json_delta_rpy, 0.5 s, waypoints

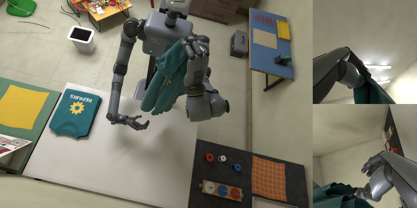R 572 -4 263, -34 52 78, 53 79 -29, 41, tips 17 18 123, 26 75 125, 6 76 124, -15 77 121. L 478 88 905, -85 -52 -3, 4 0 -100, 0, tips 10 -42 123, 23 -47 124, 6 -55 127, -13 -47 121. Base. Camera 896 24 1324, -40 3 -92, -24 96 13

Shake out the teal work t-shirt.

{"right": {"position": {"x": -14.9, "y": 7.0, "z": 4.4}, "rotation": {"roll": 2.2, "pitch": 15.6, "yaw": 10.5}, "thumb": {"thumb_x": -0.2, "thumb_y": -0.5, "thumb_z": -0.1}, "index": {"index_x": -0.1, "index_y": 0.3, "index_z": 0.0}, "middle": {"middle_x": 0.0, "middle_y": 0.4, "middle_z": 0.0}, "ring": {"ring_x": -0.4, "ring_y": -0.2, "ring_z": 0.0}}, "left": {"position": {"x": -0.3, "y": -0.1, "z": 0.3}, "thumb": {"thumb_x": 13.1, "thumb_y": -39.8, "thumb_z": -23.7}, "index": {"index_x": -1.7, "index_y": 22.4, "index_z": -12.8}, "middle": {"middle_x": 0.0, "middle_y": 16.9, "middle_z": -9.5}, "ring": {"ring_x": 0.5, "ring_y": 0.0, "ring_z": 0.0}}, "base": {"forward": 0.1, "left": 0.0, "turn_left": 0.0}}
